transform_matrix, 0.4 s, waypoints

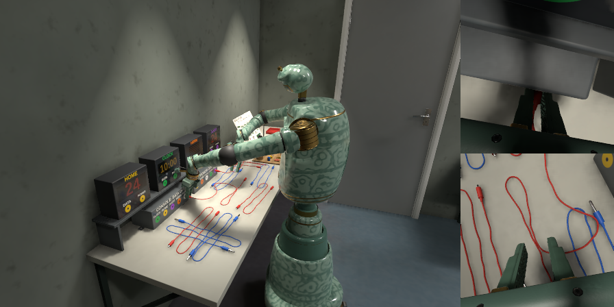R 409 -115 130, 17 40 -90, 92 -40 0, 29. L 631 82 47, 27 -6 -96, -21 -98 0, 11. Base. Camera 147 1291 753, 19 -92 -34, -98 -19 -2
right matrix: 0.364 0.916 0.169 0.409 0.826 -0.401 0.395 -0.115 0.430 -0.004 -0.903 0.130; gripper: 0.029
left matrix: 0.940 -0.213 0.266 0.631 -0.204 -0.977 -0.060 0.082 0.273 0.002 -0.962 0.047; gripper: 0.011
base: 0.000 0.000 0.000

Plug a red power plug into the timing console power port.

right matrix: 0.363 0.916 0.171 0.407 0.826 -0.401 0.395 -0.115 0.431 -0.002 -0.902 0.131
left matrix: 0.940 -0.215 0.265 0.628 -0.206 -0.977 -0.061 0.082 0.272 0.003 -0.962 0.050; gripper: 0.000
